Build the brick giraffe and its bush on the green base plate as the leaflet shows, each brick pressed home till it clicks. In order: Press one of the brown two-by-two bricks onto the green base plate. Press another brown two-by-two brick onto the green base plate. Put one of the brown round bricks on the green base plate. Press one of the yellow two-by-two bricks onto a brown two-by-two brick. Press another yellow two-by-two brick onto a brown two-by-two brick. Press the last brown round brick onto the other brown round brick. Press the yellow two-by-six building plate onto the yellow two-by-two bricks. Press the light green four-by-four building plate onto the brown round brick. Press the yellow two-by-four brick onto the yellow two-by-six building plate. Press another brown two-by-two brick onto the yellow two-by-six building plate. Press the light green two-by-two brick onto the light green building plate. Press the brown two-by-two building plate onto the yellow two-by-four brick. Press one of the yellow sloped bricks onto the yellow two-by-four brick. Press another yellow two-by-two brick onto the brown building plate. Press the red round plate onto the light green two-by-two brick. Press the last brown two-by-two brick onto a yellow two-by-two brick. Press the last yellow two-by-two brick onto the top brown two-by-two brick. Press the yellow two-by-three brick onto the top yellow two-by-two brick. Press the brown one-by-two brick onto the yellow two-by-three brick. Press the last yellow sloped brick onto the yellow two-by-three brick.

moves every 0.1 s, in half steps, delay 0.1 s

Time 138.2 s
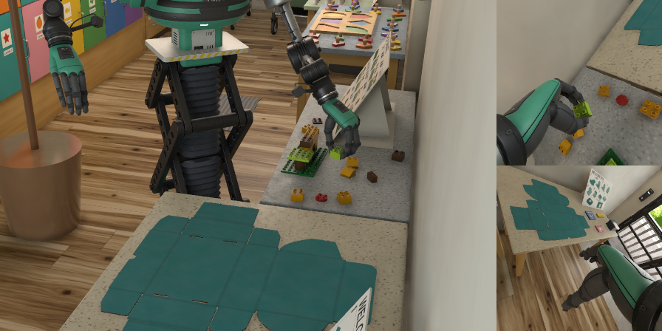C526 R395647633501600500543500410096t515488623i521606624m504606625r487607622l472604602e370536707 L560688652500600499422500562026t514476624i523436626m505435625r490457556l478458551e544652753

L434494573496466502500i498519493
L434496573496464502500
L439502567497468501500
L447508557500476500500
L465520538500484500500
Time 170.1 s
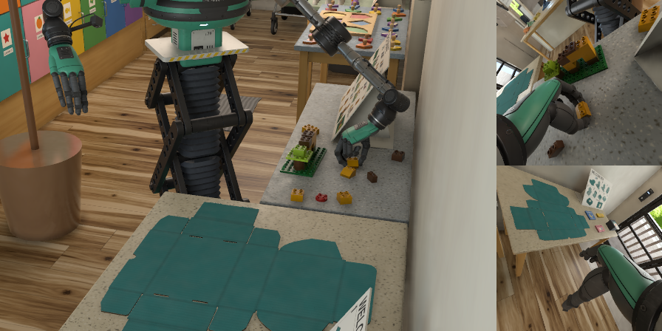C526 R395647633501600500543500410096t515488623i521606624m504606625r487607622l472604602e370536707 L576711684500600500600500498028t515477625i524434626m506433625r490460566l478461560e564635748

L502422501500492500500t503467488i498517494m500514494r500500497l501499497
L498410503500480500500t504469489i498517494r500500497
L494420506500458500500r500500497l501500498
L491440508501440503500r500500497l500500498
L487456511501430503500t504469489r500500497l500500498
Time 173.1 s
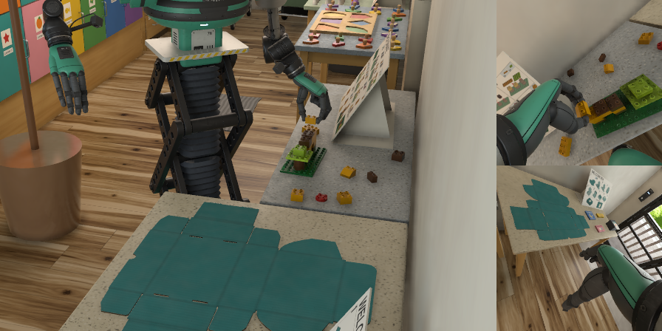C526 R395647633501600500543500410096t515488623i521606624m504606625r487607622l472604602e370536707 L548686706501600500405501530026t516475624i524435625m507434625r490457556l478458551e525659797

L499528497
L499526497
L499520497
L500516500
L500514500
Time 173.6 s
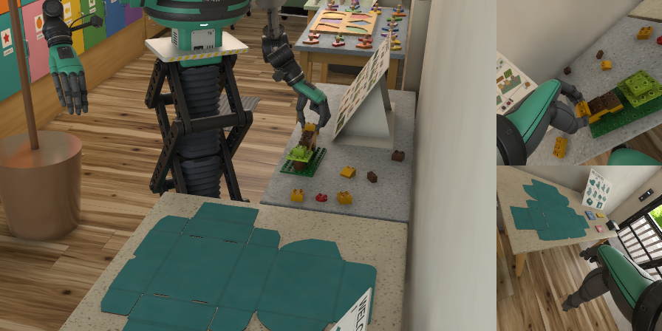C526 R395647633501600500543500410096t515488623i521606624m504606625r487607622l472604602e370536707 L547692705501600500405501530026t516475624i524435625m507434625r490457556l478458551e524659797

L502514501
L502520501
L502524501502500501500
L500522500
L499524502t503468488i498516495
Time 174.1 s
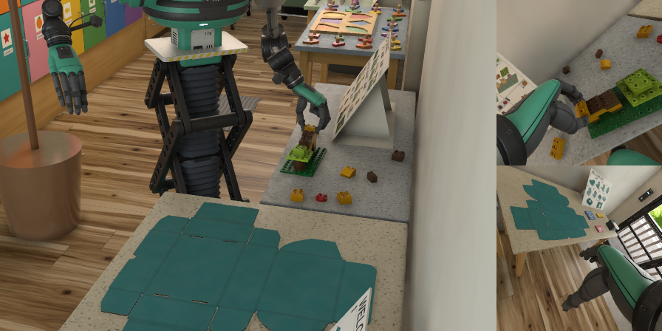C526 R395647634501600500543500410096t515488623i521606624m504606625r487607622l472604602e370536707 L548694705501600500405501530026t516475624i524435625m507434624r490457556l478458551e524659798

L501522503
L501516503
L501512503
hold
L499512502
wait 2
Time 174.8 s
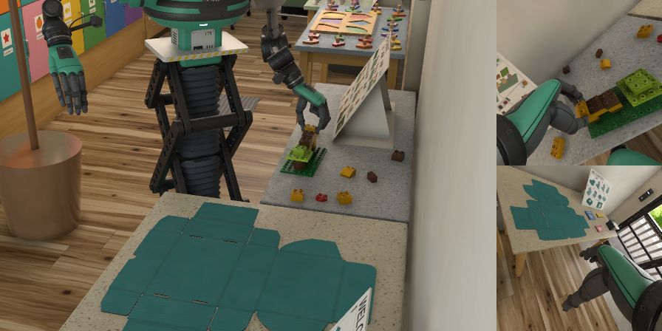C526 R395647633501600500543500410096t515488623i521606624m504606625r487607622l472604602e370536707 L547694705501600500405501530026t516475624i524435625m507434624r490457556l478458551e524659798

L500506500t501483496i499508498m499507498e509498500
L500502500t501500500i500501500m500501500e509500500
L502500501t500501500i500499500m500499500
L499496502t500501500i500498500m500498500
L499480502t500501500i500498500m500498500
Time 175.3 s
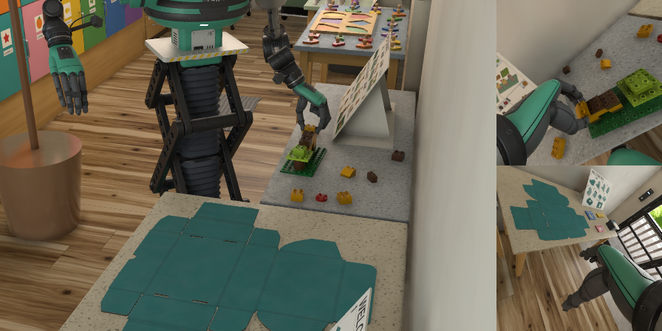C526 R395647633501600500543500410096t515488623i521606624m504606625r487607622l472604602e370536707 L548693705501600500405501530030t516478624i524434626m507433625r490457556l478458551e525659797

L499460497500502500500t500502500i500497500m500498500
L504440477500508500500t500507500i500491500m500492500r500502504l500501503
L511436451500518500500t499511500i499486500m500487501
L518462423500528500500r500502507l501502506
L521494402500536500500t500505500r500500504
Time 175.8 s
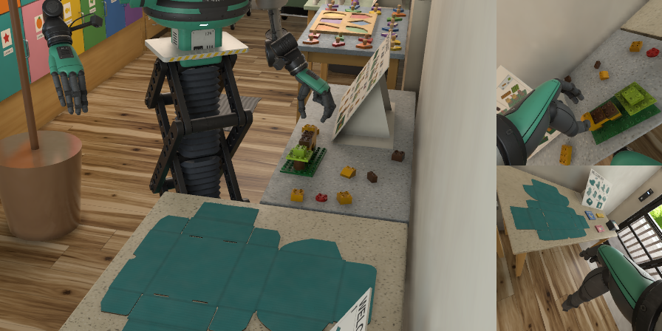C526 R395647633501600500543500410096t515488623i521606624m504606625r487607622l472604602e370535707 L549681698501600500408501539049t515486624i524422626m507422625r490459559l478460554e527660791

L523514391500542500500t500501500r500500504l500500503
L523522391500546500500l500500502e545490436
L523524394497550501500r500500502e550484441
L525526395497552501500r500500502
L524526392497552501500l501500501
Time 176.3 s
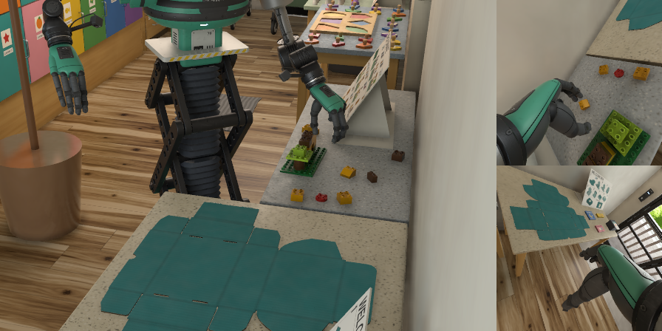C526 R395647633501600500543500410096t515488623i521606624m504606625r487607622l472604602e370535707 L555686670501600501431499573055t515488624i523418626m507418626r490459564l478461558e538659772

L524526392497550501500r500501501
L524528392497548501500r500501501
L525530395496544500500
L522530404495536502500
L517534418496528502500
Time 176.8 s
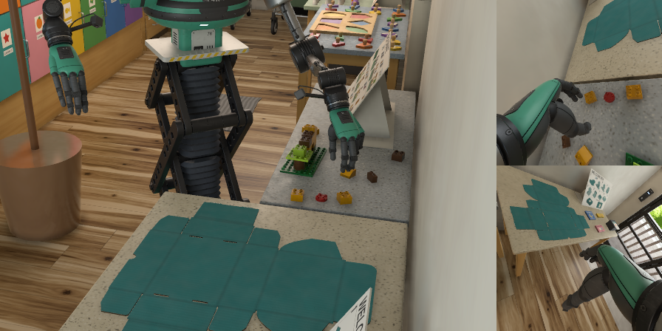C526 R395647633501600500543500410096t515488623i521606624m504606625r487607622l472604602e370536707 L560693644501600502465499594055t515488624i523418626m507418626r490460566l479461559e546651751

L511536444497518501500
L507536472498510499500
L503524490
hold
hold
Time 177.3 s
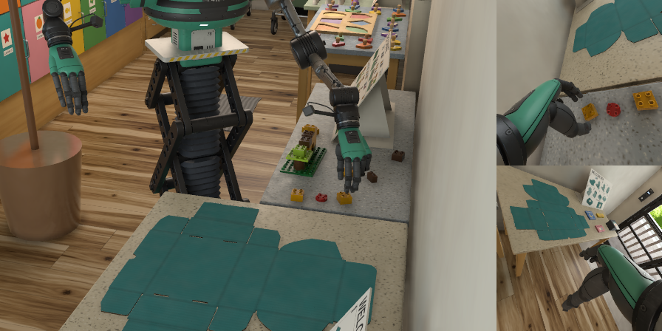C526 R395647633501600500543500410096t515488623i521606624m504606625r487607622l472604602e370536707 L563701631500600501481499598055t515488624i523418626m507418626r490460566l479461559e546643737

L499500502498500499500
L500500500
L500504500t500497500i500502500m500503500
L502522497t500495500i500505500m500506500
L504540493t500495500
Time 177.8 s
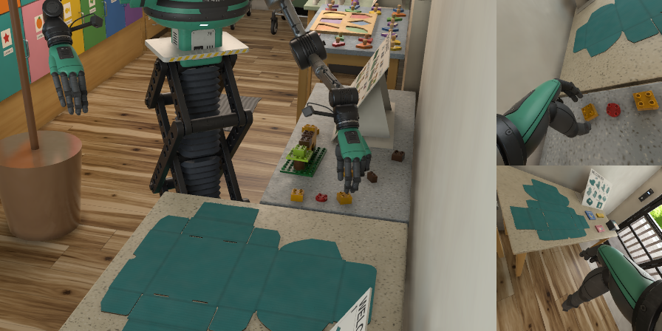C526 R395647633501600500543500410096t515488623i521606624m504606625r487607622l472604602e370536707 L563702631500600500481500598053t515487624i523419626m507420626r490460566l479461559e546644738

L502544492t500495500i500505500m500506500
L502538497t500496500i500505500m500506500
L500524500t500496500i500505500m500506500
L500510500t500496500i500506500m500506500
Lt500496500i500506500m500506500
